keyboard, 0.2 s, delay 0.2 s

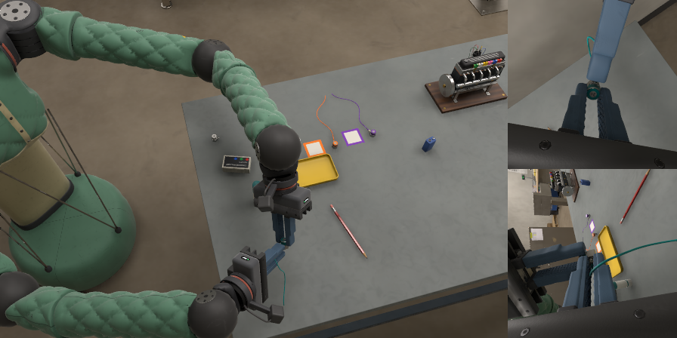R 21 878 352, 57 39 72, 4 86 -50, 6. L 37 874 382, 7 85 -52, -82 34 46, 14. Camera 1108, -3 84 54, 100 3 0

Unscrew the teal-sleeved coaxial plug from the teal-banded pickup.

R> k13 q9 l17 L> x14
